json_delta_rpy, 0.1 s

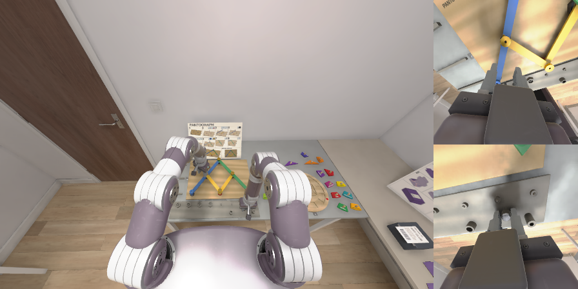R 332 -186 17, 0 0 -100, 1 -100 0, 23. L 526 83 130, 1 0 -100, -57 -82 0, 37. Base. Camera 22 -2 961, 67 -1 -74, -2 -100 0

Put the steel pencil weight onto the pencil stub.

{"right": {"grip": 0.00}}
